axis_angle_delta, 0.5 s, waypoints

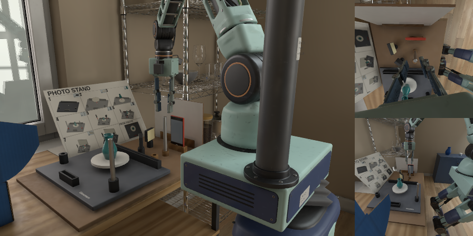R 484 -186 951, 1 0 -100, -96 -27 -1, 38. Base. Camera -255 569 1189, 64 -72 -26, -75 -66 -1

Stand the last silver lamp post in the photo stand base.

position: -0.5 0.3 -4.9; rotation: 0.46 0.89 0.00 0.1; gripper: 2.6
